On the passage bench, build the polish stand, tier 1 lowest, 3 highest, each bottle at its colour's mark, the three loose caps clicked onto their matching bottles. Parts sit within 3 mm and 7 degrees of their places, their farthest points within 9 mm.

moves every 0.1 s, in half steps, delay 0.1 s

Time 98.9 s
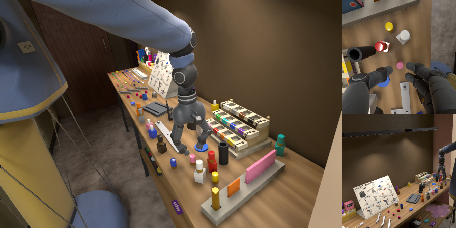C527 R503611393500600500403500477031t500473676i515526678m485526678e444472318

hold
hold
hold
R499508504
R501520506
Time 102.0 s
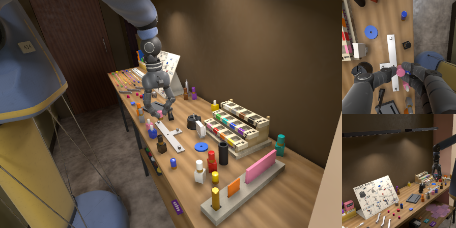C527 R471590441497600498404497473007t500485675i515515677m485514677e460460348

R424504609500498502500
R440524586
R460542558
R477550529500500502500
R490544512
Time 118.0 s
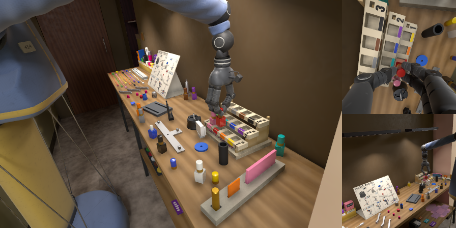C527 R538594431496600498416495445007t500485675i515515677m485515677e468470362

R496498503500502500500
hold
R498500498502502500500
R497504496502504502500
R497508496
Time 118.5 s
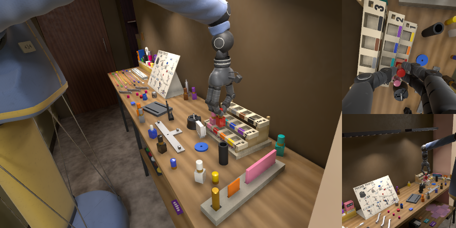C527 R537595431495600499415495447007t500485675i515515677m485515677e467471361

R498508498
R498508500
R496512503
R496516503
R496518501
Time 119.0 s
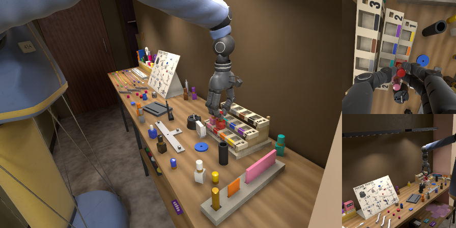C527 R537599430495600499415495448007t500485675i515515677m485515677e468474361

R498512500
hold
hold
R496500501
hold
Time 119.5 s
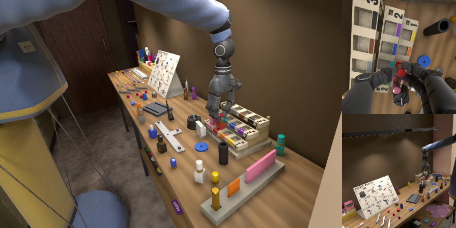C527 R537601430495600499415495448007t500485675i515515677m485515677e468475361

Rt500511495i500490496m500490496
Rt500500501i500499500m500499500
Rt500499500i500501500m500501500
Rt500498500i500502500m500503500
Rt500497500i500503500m500503500
Rt500492500i500508500m500508500
Rt500491501i500510501m500510501
Ri500509501
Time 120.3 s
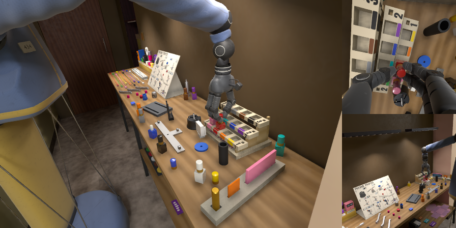C527 R537601430495600499415495448021t500478675i515521678m485522677e468475361

Ri500503500m500503501
hold
R498484502
R498460502
R495442497
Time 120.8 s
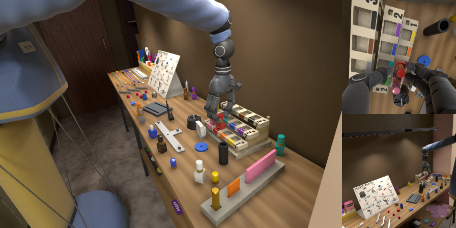C527 R537598430495600499415495448031t500473676i515526678m485527678e468473360

R491438483502496502500t500499500
R484452458502492502500
R475474431504488501500e473482442
R467490406504482501500
R461498387507476503500
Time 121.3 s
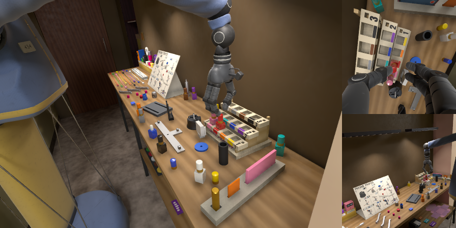C527 R534589419494600501419496442031t500473676i515526678m485527678e461466347

R458498380509472504500
R457498376509468504500
R458500378507468505500
R460506381507468505500e451498434
R464524393505472507500e460508446
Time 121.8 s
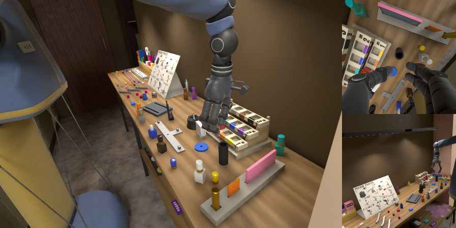C527 R524589388491599506437499422031t500472676i515526678m485527678e446466322

R470546412505476505500e475522464
R478564437503480504500e493534483
R485576462503484504500
R491572481500488502500
R495554495500494500500
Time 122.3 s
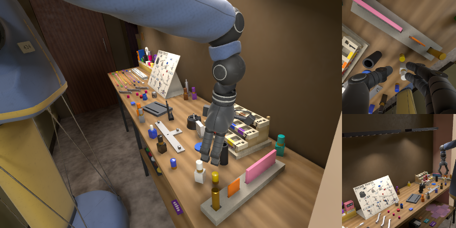C527 R518605369485599508453500412031t500473676i515526678m485527678e443473317

R498528500500498500500
R498510500
hold
R496496503
hold
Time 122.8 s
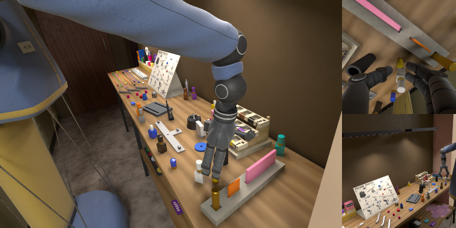C527 R518611369484598508455500411031t500472676i515526678m485527678e443475318

R501502504
R503512504
R503524504
R501532504500498498500e507538503
R498530502t500508500i500492500m500491499e504544499
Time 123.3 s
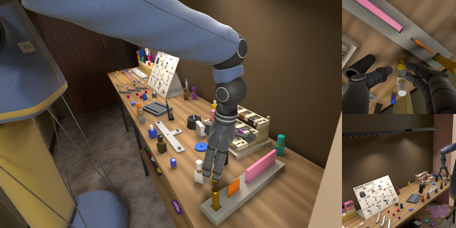C527 R519615369484598508455500411031t500473676i515526678m485527678e445479319

R496524501t500511500i500488500m500487499e505538503
R496512503t500511500i500489500m500489500e505516503
R496504503t500506498i500495498m500495498e505512507
Rt500514494i500490496m500489496
Rt500523488i500483492m500482492
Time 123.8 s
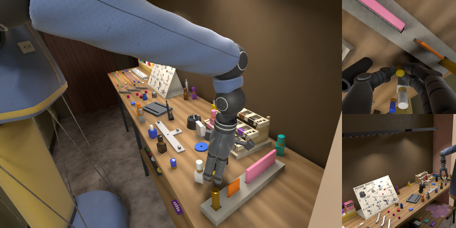C527 R519620369485599508456500410011t500482676i515517678m485516677e445483318

Rt500523488i500481492m500482492
Rt500523489i500480492m500481492
hold
hold
R498484502
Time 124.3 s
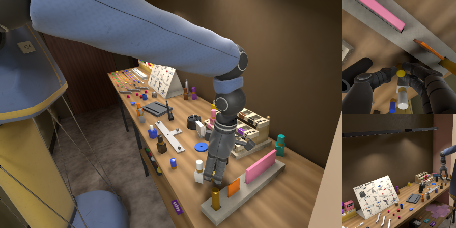C527 R519620369485599508456500410008t500485675i515516677m485514677e445483318

R498470502500502500500
R498446502500506500500
R497424507500512500500
R502398522500522500500
R506382544498532500500e496456503
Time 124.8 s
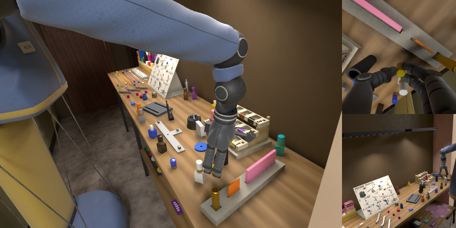C527 R519608370486599509450501413008t500485675i515516677m485514677e441477315

R514390577498540500500e512462520
R519414606498546502500e529478539
R523448630498552502500e544498555
R527474639500556502500e550510562
R526492644500560500500e550520564
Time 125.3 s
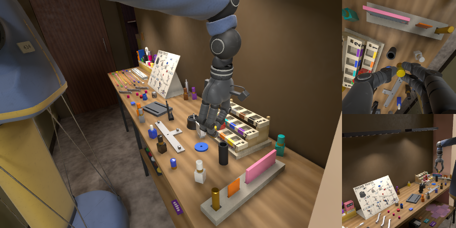C527 R524586394490599512420499440008t500485675i515516677m485514677e448471324

R525496642500562500500e551524570
R523498642500564500500e550524572
R524498644500566500500
R526498646500566500500
R526496646500566500500
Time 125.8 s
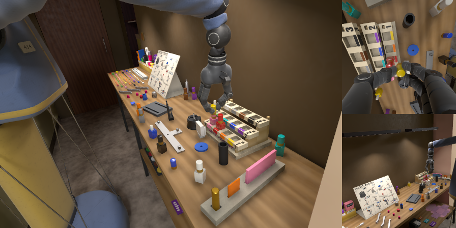C527 R531586431497599515400498492007t500485675i515516677m485514677e461477344

R526496646500564500500e546522599
R526498644500562500500e542494610
R527496641500558498500e540494621
R527496641500554498500e537510625
R525504638502548500500e530522621
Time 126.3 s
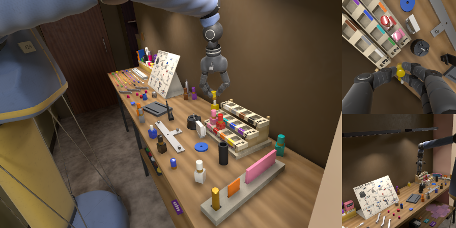C527 R539586468504599514411497546007t500485675i515516677m485514677e472478375

R523514626502542500500e523526618
R517538596500532498500e517544596
R512558565500524498500e512552567
R503562530502516498500
R500550510502510498500
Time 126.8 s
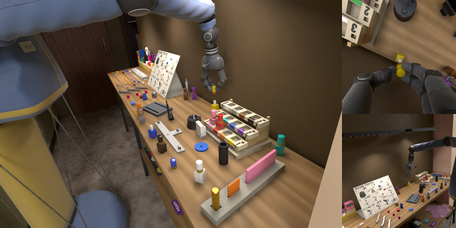C527 R544596494507599513429496571007t500485675i515516677m485514677e476487397

R500524498
hold
R496498501
hold
hold
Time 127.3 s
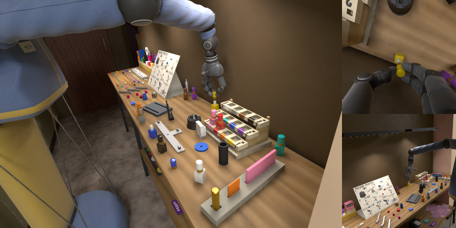C527 R544601494509599513431496573007t500485675i515516677m485514677e476489396

hold
R500498500
R500498498
hold
hold
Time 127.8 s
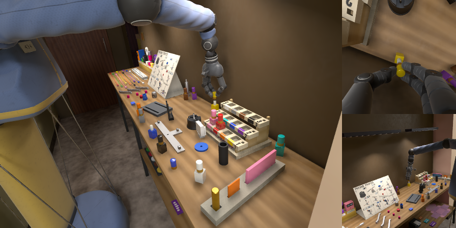C527 R544601494509599513431496573007t500485675i515516677m485514677e476489396

hold
R495504497502498502500
R495510493504498501500
R497510492504498501500
hold
hold
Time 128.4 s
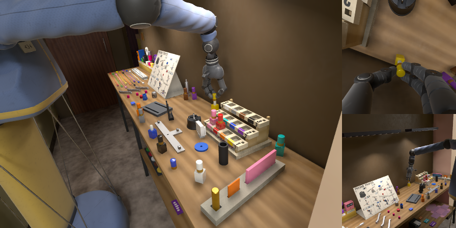C527 R544603492507598516430494572007t500485675i515516677m485514677e476491393

hold
R496496503
hold
R496496503
hold
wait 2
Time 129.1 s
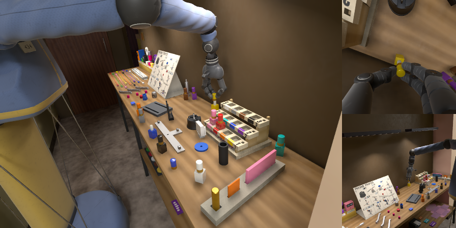C527 R544603493507598516430494572007t500485675i515516677m485514677e476491393

R496498501
R496502501
R498512500502502500500
R498520500
R498524500
R498522502
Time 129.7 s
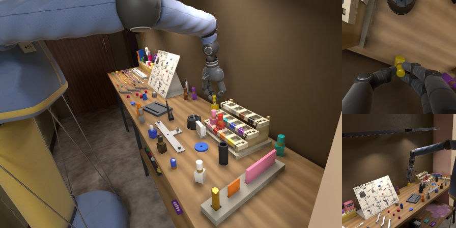C527 R543607492507598516431493572007t500485675i515516677m485514677e476494393

R498522502t500522490i500480491m500480491
R496520503
R496522503
R496530501
R496528501t500523488i500481492m500482492
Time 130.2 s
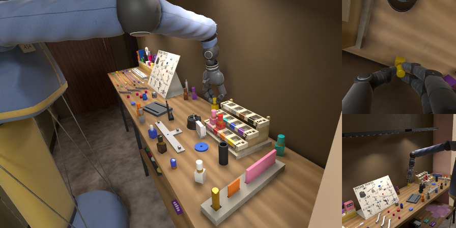C527 R544610493508598517431493572007t500485675i515515677m485514676e476496394

R496528501
hold
hold
hold
R494514501
R494504501
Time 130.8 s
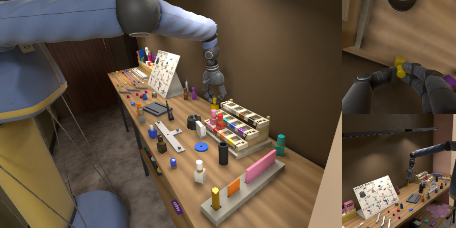C527 R544610493508598517431493572007t500485674i515516677m485514676e476497394

R496496501
R494488501
R494480501
R494474503
R496480503
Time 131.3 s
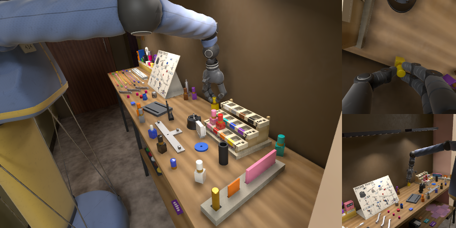C527 R544607493507598517431493572007t500485674i515516677m485515676e476495393

hold
hold
hold
R498496500
hold
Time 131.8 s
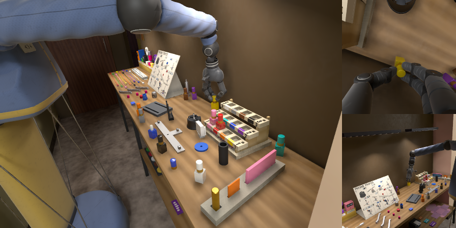C527 R544607493507598516431493572007t500485674i515516677m485515676e476494393

hold
R498496500
Re501498508
hold
hold
hold
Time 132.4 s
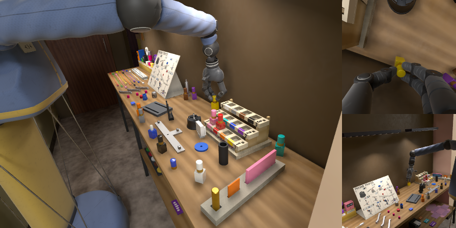C527 R544606492507598516431493572007t500485674i515516677m485515676e476493393

R498486502
R498472500
R496446501
R496426501
R497400494498502500500
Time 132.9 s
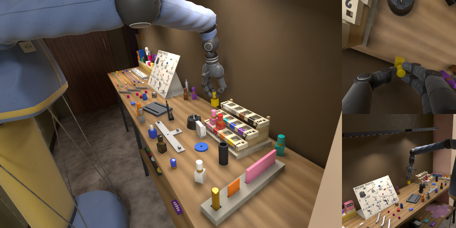C527 R544597492508598517431493572007t500485674i515516677m485515676e476488391

R499386484500504500500e496436487
R500400453500506500500e490420467
R500428421500506500500e483430440
R500460388500506502500
R501484368500508502500
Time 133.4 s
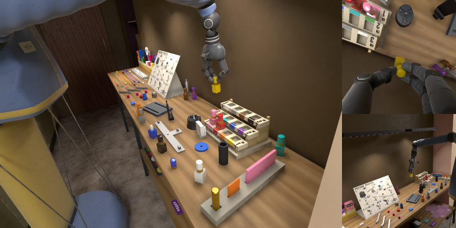C527 R544576477509598516434494575007t500485674i515516677m485515676e472472377

R503498357500508502500
R503498359500508500500e467502396
R502498362500508500500e464500401
R502494362498510500500e463504409
R501496360498508502500e460506412
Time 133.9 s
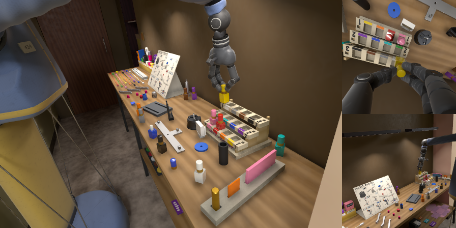C527 R546576440510598516440493580007t500485674i515516677m485515676e463472349

R502500362500508502500e459510416
R501512372500508500500e460516424
R501530390e469524443
R500556423498504500500e481534463
R500574453e493540481
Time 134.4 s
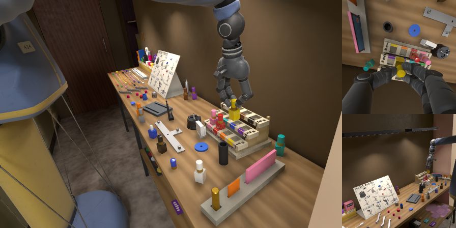C527 R547585408510598516445493583007t500485674i515516677m485515676e453476331

R499570482500502500500e501540496
R497550496500502500500e505528503
R496522503e505516505
R496504503
hold
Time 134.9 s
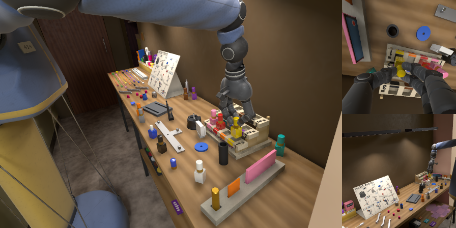C527 R547594406510598515446492584007t500485674i515516677m485515676e453481330

hold
hold
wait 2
R499496504
hold
hold
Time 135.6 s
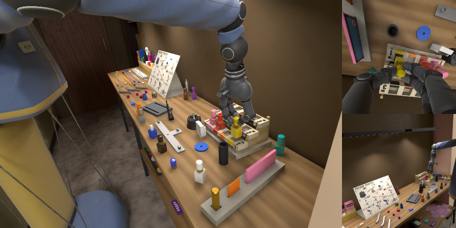C527 R547594407510598515446492584007t500485674i515516677m485515676e454481330

hold
R494502499498502502500
R493506495497502507500
R495508497
R498506500
R496510501
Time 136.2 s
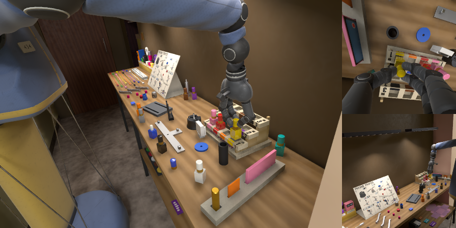C527 R546596406507599514447492585007t500485674i515516677m485515676e455482332

R496514501
R496518501
R496516503
R496510503
hold
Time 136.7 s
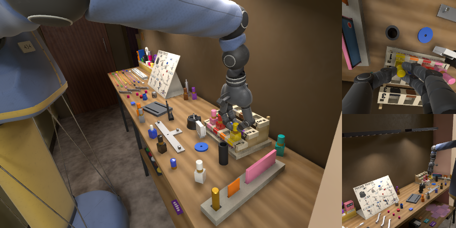C527 R546601406507599514447492585007t500485674i515516677m485515676e455484332

hold
Rt500511495i500490496m500490496
Rt500501500i500499500m500499500
Rt500499500i500501500m500501500
Rt500498500i500503500m500503500
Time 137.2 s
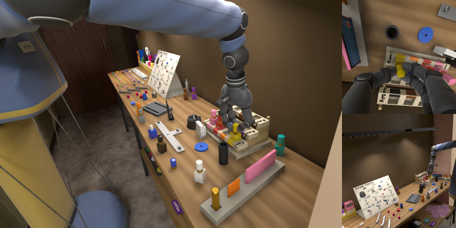C527 R546601406507599514447492585010t500484675i515517677m485516677e455484332

Rt500497500i500503500m500504500
Rt500493500i500507500m500508500
Rt500491501i500508500m500510501
Rt500493502i500506501
Rm500503501
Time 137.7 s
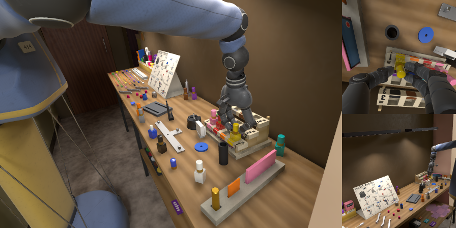C527 R546601406507599514447492585028t500474676i515525677m485525677e455484332

Ri500501501
R498482502
R498458502
R497440494
R492438479
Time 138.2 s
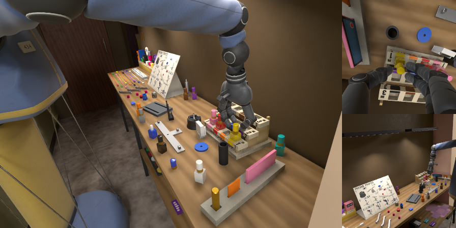C527 R546594405508599514447492585031t500473677i515527678m485526678e454481331

R487454448498498502500
R482474414496498503500t500499500e473482464
R477492384494496503500
R476496368494494503500
R473498361494494503500
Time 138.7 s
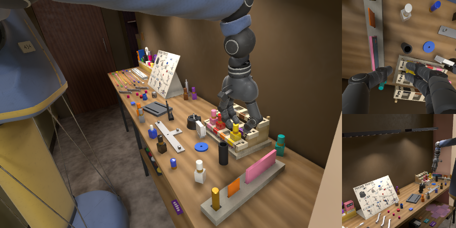C527 R542589381506599512445493583031t500472677i515527678m485526678e445477319

R473496363492494503500e457496451
R473496361491492504500e462492460
R473496363491492504500e463494462
R473496363491492504500e465500466
R473494361491492504500e466500468
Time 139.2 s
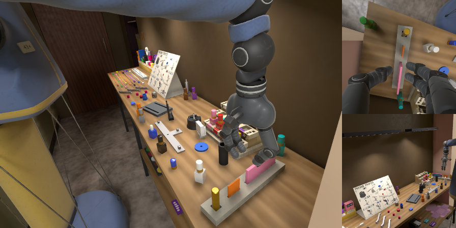C527 R535589345502600506439497580032t500472677i515527678m485526678e433475306

R473498361492492501500e468500471
R474498366492494501500
R478512386492496501500
R483534418494496501500
R489550449
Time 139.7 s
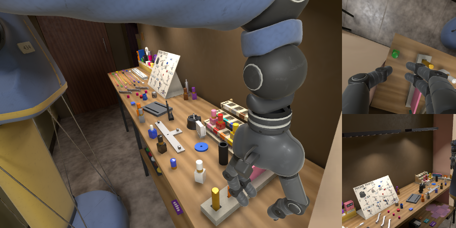C527 R530592313501600501435500576032t500472677i515527678m485526678e425477299

R494550477
R497532496
R496514503498500500500
hold
hold
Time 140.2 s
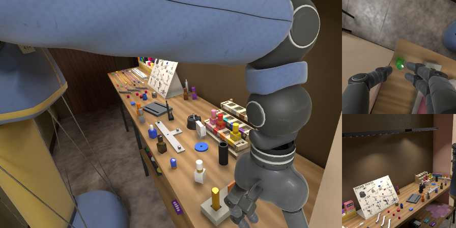C527 R529600310500600500435500576032t500472677i515527678m485526678e425480299

hold
R498506498
R496518499
R496530499
R496534501t500504500i500495500m500497500
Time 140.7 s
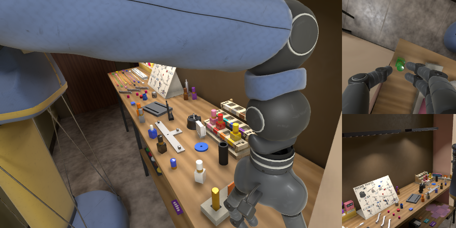C527 R529604309500600500435500576032t500472677i515527678m485526678e426482299

R498528500t500512500i500488500m500489500
R498518502t500512500i500488500m500489500
Rt500503499i500497499m500498500
Rt500509496i500493497m500494498
Rt500516492i500487494m500488495
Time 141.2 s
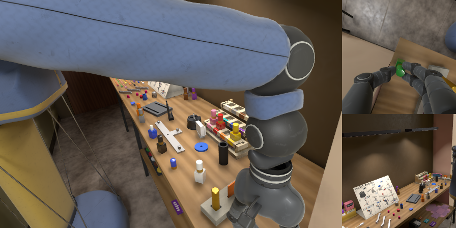C527 R529609309500600500435500576012t500482676i515517678m485518678e427484300

Rt500523489i500481492m500482492
R496496503i500481492m500482492
Rt500522489i500480492m500481492
Rt500517492i500484494m500485494
Rt500515494i500487495m500488496
hold
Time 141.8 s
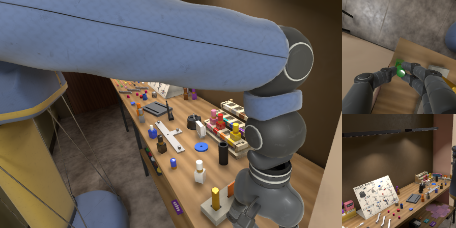C527 R529609309500600500435500576008t500485675i515515677m485516677e426484299

hold
hold
hold
R496496501
hold
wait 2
